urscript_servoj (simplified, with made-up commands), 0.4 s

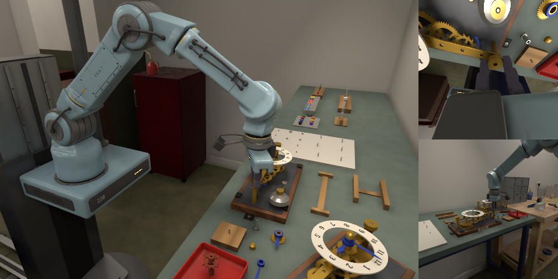R joints -2 41 6 85 -22 63 -37, 637 51 95, 0 0 -100, 48 -88 0, 23. Torso joints 533. Base. Camera 781 -530 461, -39 83 -41, 91 42 0
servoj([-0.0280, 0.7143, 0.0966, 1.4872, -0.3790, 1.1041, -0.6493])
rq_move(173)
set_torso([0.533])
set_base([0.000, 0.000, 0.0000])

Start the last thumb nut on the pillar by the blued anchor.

servoj([-0.1758, 0.7385, -0.1479, 1.4430, -0.1883, 1.1261, 0.1415])
rq_move(254)
